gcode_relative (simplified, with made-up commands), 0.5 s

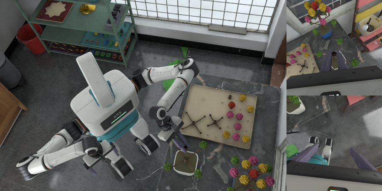R 300 -200 328, 0 0 -100, 0 -100 0, 128. L 508 143 324, 56 11 -82, 19 -98 0, 17. Base. Camera 865 -186 1671, -47 23 -85, 63 76 -14

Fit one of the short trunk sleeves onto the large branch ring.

T2 G91 G1 X0.4 Y-1.5 Z-8.7 A0.0 B0.0 C0.0 S0.0
